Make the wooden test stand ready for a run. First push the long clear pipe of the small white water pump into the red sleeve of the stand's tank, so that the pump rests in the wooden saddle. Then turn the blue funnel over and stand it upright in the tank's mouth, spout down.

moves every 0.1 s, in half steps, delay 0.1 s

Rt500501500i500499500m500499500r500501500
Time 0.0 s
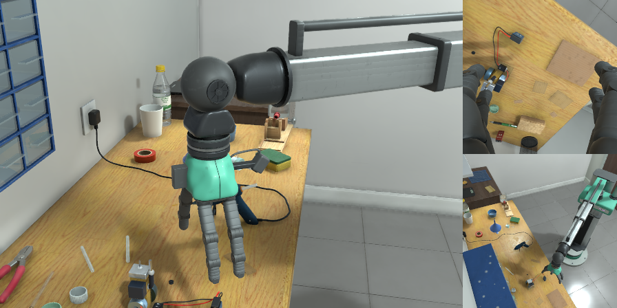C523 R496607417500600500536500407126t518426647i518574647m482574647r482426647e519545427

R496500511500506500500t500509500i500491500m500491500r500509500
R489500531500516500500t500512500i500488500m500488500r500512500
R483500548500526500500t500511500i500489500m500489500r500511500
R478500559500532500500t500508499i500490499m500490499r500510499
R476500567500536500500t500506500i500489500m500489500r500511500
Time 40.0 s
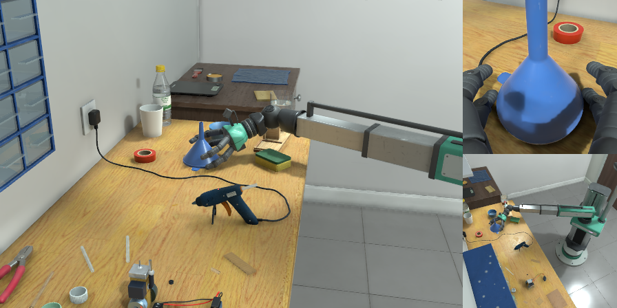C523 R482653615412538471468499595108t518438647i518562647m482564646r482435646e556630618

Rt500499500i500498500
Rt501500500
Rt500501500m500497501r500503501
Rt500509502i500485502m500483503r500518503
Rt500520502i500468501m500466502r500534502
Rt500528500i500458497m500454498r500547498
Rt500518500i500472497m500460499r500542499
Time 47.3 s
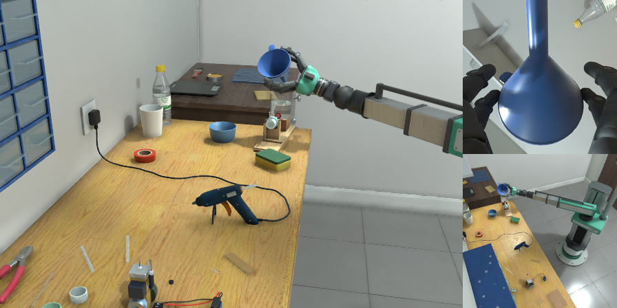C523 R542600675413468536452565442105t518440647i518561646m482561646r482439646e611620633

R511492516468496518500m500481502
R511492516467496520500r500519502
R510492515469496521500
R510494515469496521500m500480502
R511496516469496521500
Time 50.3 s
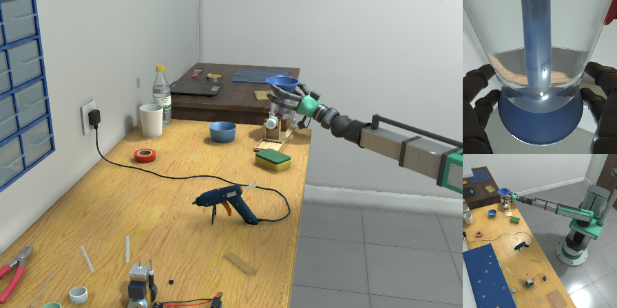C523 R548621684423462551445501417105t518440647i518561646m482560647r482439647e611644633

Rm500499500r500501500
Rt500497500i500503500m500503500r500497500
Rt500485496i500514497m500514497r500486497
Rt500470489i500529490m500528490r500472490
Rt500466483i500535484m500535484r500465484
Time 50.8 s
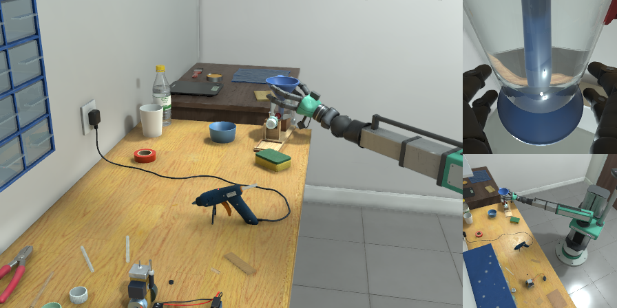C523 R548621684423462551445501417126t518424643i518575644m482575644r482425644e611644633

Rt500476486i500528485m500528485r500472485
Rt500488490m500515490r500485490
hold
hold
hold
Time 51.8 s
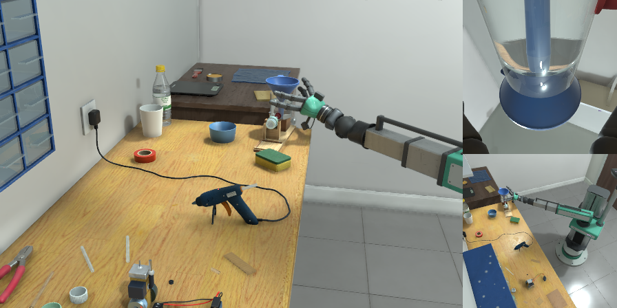C523 R554621680423461551445500417126t518399627i518602629m482602629r482398629e616644629

R571484456505500508500
R568484457505500508500
R551490465
R534494478501500503500
R517496491
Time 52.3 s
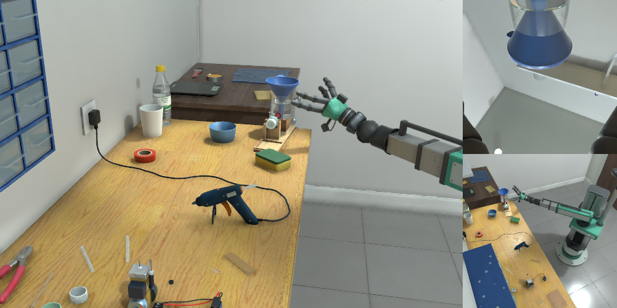C523 R569617670425456549445500417126t518399627i518602629m482602629r482398629e630644619

hold
R500500500
hold
hold
hold
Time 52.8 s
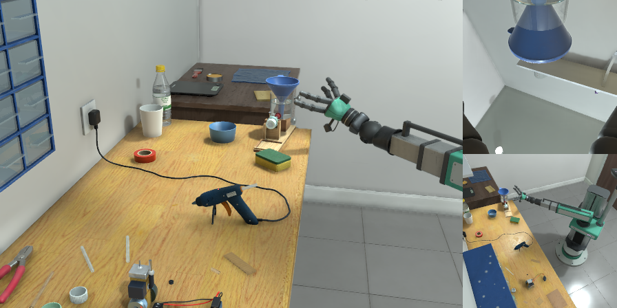C523 R570617670425456549445500417126t518399627i518602629m482602629r482398629e630644619

hold
hold
hold
hold
hold
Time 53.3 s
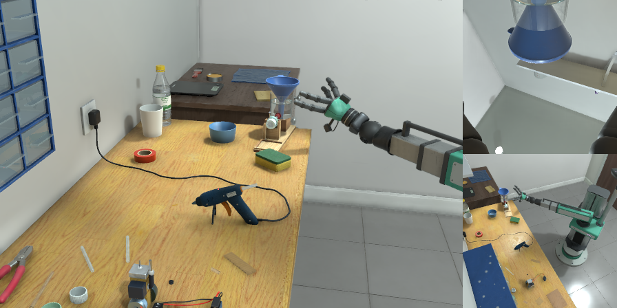C523 R570617670425456549445500417126t518399627i518602629m482602629r482398629e630644619

done
